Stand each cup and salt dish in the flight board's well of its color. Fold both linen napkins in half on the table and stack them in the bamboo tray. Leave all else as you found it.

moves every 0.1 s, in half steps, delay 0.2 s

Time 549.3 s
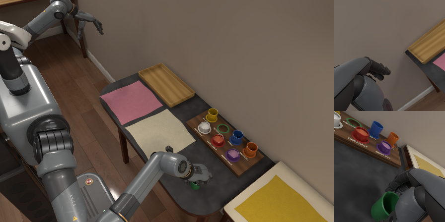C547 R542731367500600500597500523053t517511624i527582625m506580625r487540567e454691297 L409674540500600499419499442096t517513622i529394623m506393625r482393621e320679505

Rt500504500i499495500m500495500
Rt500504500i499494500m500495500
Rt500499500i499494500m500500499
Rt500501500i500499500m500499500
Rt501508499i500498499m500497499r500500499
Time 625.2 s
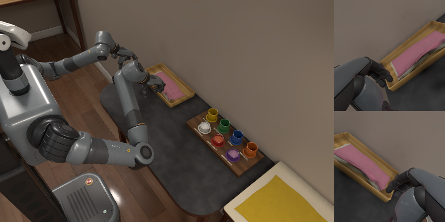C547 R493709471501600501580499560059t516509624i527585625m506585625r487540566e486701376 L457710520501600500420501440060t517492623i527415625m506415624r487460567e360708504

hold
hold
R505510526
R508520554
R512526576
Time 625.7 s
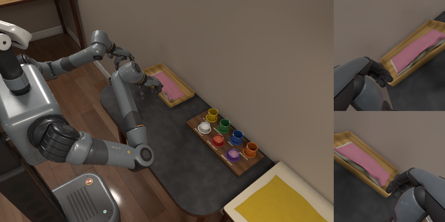C547 R491709469500600500580500559059t516509624i527585625m506585625r487540566e486702374 L454709519500600500420500440060t517492623i527415625m506415624r487460567e357708504

R515530588
R516532590
R515534588 L499500498
R515538586
R512546578
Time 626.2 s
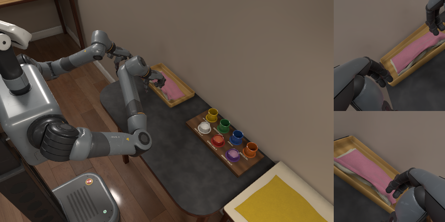C547 R495717490500600499580500559059t516509624i527585625m506585625r487540566e483698388 L454709519500600500420500440060t517492623i527415625m506415624r487460567e357708504

R505560551e481496530
R499568522e487510506
R496556501
R494536496
R497518497
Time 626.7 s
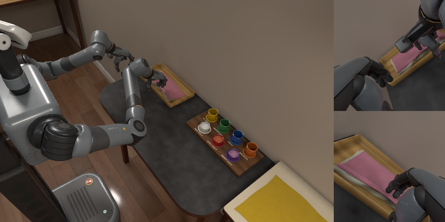C547 R497731504500600499580500560060t516509624i527585625m506585625r487540566e478696400 L453709519500600500420500440060t517492623i527415625m506415624r487460567e357708504

hold
hold
hold
R499476496
R497452492
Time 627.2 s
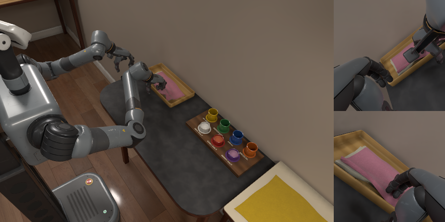C547 R497735504500600500580499560060t516509624i527585625m506585625r487540566e477698398 L454709519500600500420500440060t517492623i527415625m506415624r487460567e357708504

R497430478
R495422461
R490430440
R486446422e527508448
R485458412
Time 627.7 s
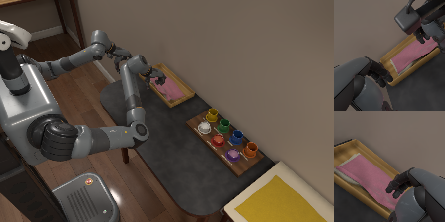C547 R496721499501600501580499560060t516509624i527585625m506585625r487540566e480696396 L453709519500600500420500440060t517492623i527415625m506415624r487460567e357708504

R486468410
R486476418
R488480434
R491488463
hold
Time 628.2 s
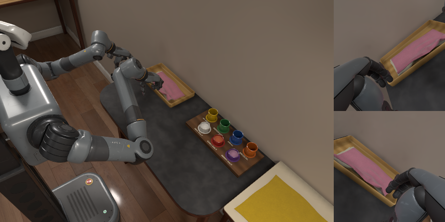C547 R492710478501600501580499559060t516509624i527585625m506585625r487540566e485700381 L454709519500600500420500440060t517492623i527415625m506415624r487460567e357708504

hold
hold
hold
hold
hold
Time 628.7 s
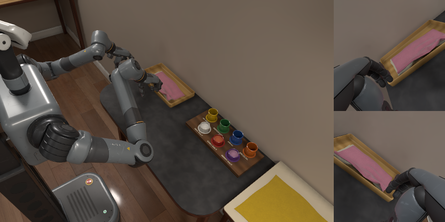C547 R491709473500600500580500559060t516509624i527585625m506585625r487540566e485701378 L454709519500600500420500440060t517492623i527415625m506415624r487460567e357708504

hold
hold
hold
hold
hold
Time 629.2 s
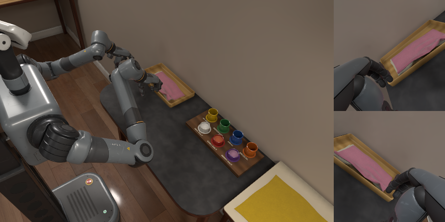C547 R491709473500600500580500560060t516509624i527585625m506585625r487540566e485701378 L454709519500600500420500440060t517492623i527415625m506415624r487460567e357708504

hold
hold
hold
hold
hold
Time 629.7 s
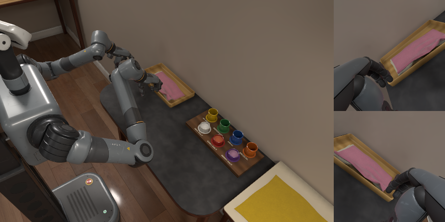C547 R491709473500600500580500560060t516509624i527585625m506585625r487540566e485701378 L454709519500600500420500440060t517492623i527415625m506415624r487460567e357708504

done
